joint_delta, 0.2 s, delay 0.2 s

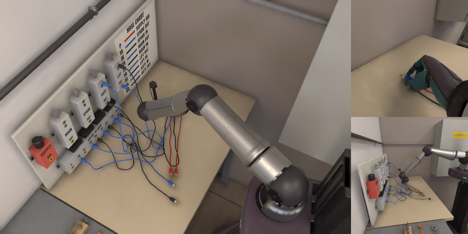R joints 33 80 10 56 107 -71 10, 521 -458 32, 21 -65 -73, -95 -31 0, 2, tips 15 34 124, 16 59 125, 6 44 66, -10 42 58, -21 41 53. Torso joints 789. Base. Camera 245 507 1280, 16 -57 -80, -96 -27 0

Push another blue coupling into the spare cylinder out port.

R500500500500500500500498t502505499i501495499m500500499r500500499l500500500 B500500500
